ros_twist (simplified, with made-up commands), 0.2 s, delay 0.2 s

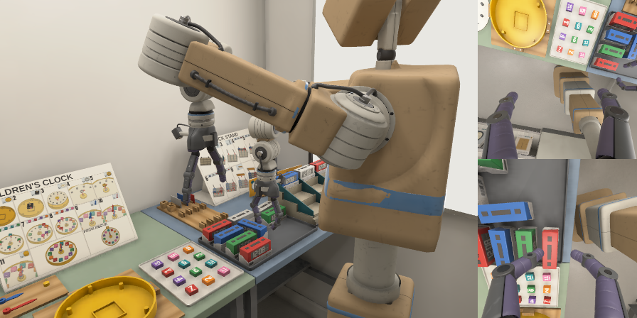R 343 -92 125, 1 1 -100, -96 28 0, 43, tips 0 -30 146, 0 30 146. L 368 181 338, 0 0 -100, 0 -100 0, 126, tips 0 75 146, 0 -74 147. Base. Camera -98 811 636, 49 -83 -29, -87 -50 -3

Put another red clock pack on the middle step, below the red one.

right_twist: {linear: {x: 0.014, y: 0.020, z: -0.069}, angular: {x: -0.03, y: -0.02, z: -0.01}}
right_gripper: {position: 0.043}
right_thumb: {thumb_x: 0.000, thumb_y: 0.000, thumb_z: 0.000}
right_index: {index_x: 0.000, index_y: 0.000, index_z: 0.000}
left_twist: {linear: {x: 0.000, y: 0.000, z: 0.000}, angular: {x: -0.01, y: 0.01, z: 0.00}}
left_gripper: {position: 0.126}
left_thumb: {thumb_x: 0.000, thumb_y: 0.000, thumb_z: 0.000}
left_index: {index_x: 0.000, index_y: 0.000, index_z: 0.000}
cmd_vel: {linear: {x: 0.000, y: 0.000}, angular: {z: 0.00}}
